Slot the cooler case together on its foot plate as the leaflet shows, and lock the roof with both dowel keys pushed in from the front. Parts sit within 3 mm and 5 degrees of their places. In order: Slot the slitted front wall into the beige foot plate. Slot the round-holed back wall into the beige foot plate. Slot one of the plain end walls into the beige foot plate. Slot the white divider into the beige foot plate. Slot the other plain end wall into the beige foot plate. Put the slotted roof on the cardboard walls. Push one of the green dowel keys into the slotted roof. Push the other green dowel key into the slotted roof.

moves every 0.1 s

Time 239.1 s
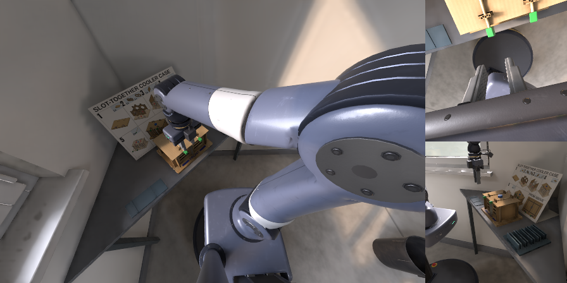C557 R478616321500600500568500573030e536523269

done
